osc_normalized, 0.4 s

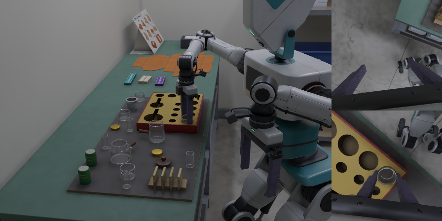R 314 -303 61, 0 0 -100, -4 100 0, 52. L 366 369 189, 0 0 -100, 0 -100 0, 128. Base. Camera 863 1138 802, -27 -87 -41, -95 31 -3

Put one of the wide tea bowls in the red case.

[0.001, 0.000, 0.020, 0.000, 0.000, 0.000, 0.04, 0.000, 0.000, 0.000, 0.000, 0.000, 0.000, -1.00, 0.000, 0.000, 0.000]
